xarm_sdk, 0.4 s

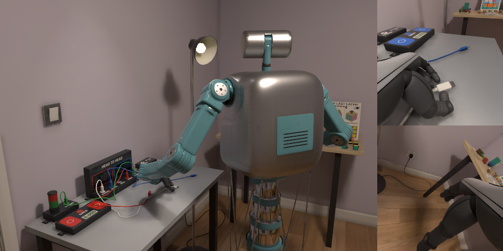R 367 -360 -12, 0 0 -100, 100 0 0, 96, tips 15 -12 123, 21 106 124, 4 106 125. L 283 348 -1, -13 -63 -77, -98 21 0, 14, tips 18 -27 106, 17 -67 108, 7 -43 74. Base. Camera -1035 806 657, 90 -37 -23, -38 -92 -1
right.set_servo_cartesian([366.8, -359.6, -12.0, -180.0, 0.0, 90.0])
right.set_gripper_position(850)
right.move_thumb(15.1, -12.0, 123.1)
right.move_index(21.2, 105.6, 124.3)
right.move_middle(4.1, 106.3, 125.3)
left.set_servo_cartesian([282.8, 347.7, -0.8, -179.7, -40.0, -102.5])
left.set_gripper_position(120)
left.move_thumb(17.7, -26.6, 106.2)
left.move_index(17.1, -67.3, 107.9)
left.move_middle(6.5, -43.1, 74.3)
base.move(0.0, 0.0, 0.0)

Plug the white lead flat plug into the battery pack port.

right.move_thumb(15.0, -12.0, 123.1)
left.set_servo_cartesian([282.9, 347.8, -2.8, -179.8, -39.9, -102.4])
left.set_gripper_position(126)
left.move_thumb(17.7, -26.7, 107.0)
left.move_index(17.0, -67.3, 107.9)
left.move_middle(6.5, -43.2, 74.4)
